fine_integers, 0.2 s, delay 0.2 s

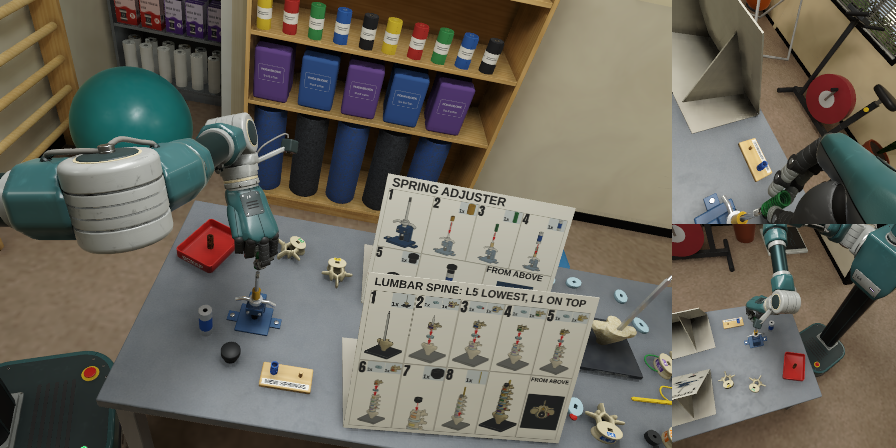R 551 -135 203, 1 0 -100, 23 -97 0, 7, tips 14 35 124, 24 56 126, 6 57 125, -10 42 56, -22 41 51. Base. Camera 427 -709 846, 31 67 -67, 95 -27 16
55099,-13481,20326,31189,3618,166,662,1434,3501,12371,2382,5602,12591,592,5723,12477,-1038,4181,5621,-2184,4122,5133,0,0,0

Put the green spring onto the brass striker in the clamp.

54901,-13261,18332,30353,3543,1040,0,1652,4814,11921,2207,4705,12253,555,5234,12221,-1061,4191,5620,-2108,4039,5203,-2,12,1
